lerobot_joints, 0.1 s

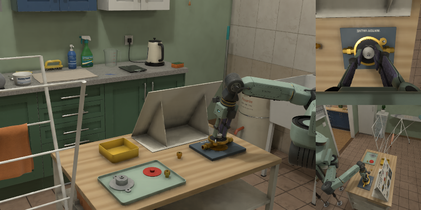R joints 90 101 -71 124 -83 92 62, 618 -191 86, 23 -11 -97, -44 -90 0, 30. Torso joints 618. Base. Camera 95 1178 681, 50 -81 -31, -85 -53 3
{"j1.pos": 89.9, "j2.pos": 101.0, "j3.pos": -71.2, "j4.pos": 123.7, "j5.pos": -83.2, "j6.pos": 92.2, "j7.pos": 62.1, "grip.pos": 25, "t1.pos": 617.6, "forward.pos": 0.0, "left.pos": 0.0, "turn_left.pos": 0.0}

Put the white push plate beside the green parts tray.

{"j1.pos": 88.4, "j2.pos": 102.8, "j3.pos": -69.1, "j4.pos": 122.6, "j5.pos": -80.7, "j6.pos": 93.6, "j7.pos": 61.6, "grip.pos": 22, "t1.pos": 617.7, "forward.pos": 0.0, "left.pos": 0.0, "turn_left.pos": 0.0}
